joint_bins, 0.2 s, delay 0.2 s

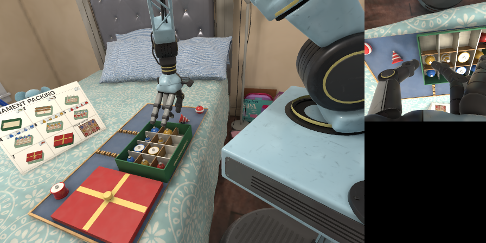R joints -28 37 -35 123 -137 -34 36, 591 -4 156, -1 4 -100, -25 97 4, 29, tips 0 -27 176, 30 125 157, 0 25 178, -30 118 163. Torso joints 473. Base. Camera 9 462 570, 64 -55 -54, -70 -70 -12

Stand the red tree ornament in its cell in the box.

125 136 119 122 133 122 152 58 128 128 128 128 128 128 128 128 128 128 129 127 128 128 128 128
